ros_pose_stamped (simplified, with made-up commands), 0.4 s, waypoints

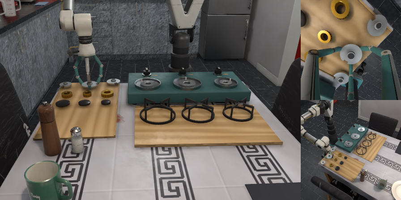R 256 -587 24, 0 0 -100, -99 13 0, 71, tips 0 -41 199, 37 21 199, -37 21 199. Base. Camera 1538 -694 549, -86 28 -44, 30 95 1
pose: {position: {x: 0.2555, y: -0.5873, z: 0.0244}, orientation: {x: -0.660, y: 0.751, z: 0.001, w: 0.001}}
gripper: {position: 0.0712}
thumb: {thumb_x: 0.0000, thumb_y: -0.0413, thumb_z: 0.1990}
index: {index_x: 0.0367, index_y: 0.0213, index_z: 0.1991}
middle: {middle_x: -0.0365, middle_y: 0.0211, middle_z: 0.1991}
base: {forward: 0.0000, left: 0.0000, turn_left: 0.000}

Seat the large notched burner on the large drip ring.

pose: {position: {x: 0.2670, y: -0.5663, z: 0.0538}, orientation: {x: -0.688, y: 0.725, z: 0.002, w: 0.000}}
gripper: {position: 0.0562}
thumb: {thumb_x: 0.0000, thumb_y: -0.0275, thumb_z: 0.1967}
index: {index_x: 0.0186, index_y: 0.0109, index_z: 0.1955}
middle: {middle_x: -0.0183, middle_y: 0.0108, middle_z: 0.1955}
base: {forward: 0.0000, left: -0.0001, turn_left: 0.000}
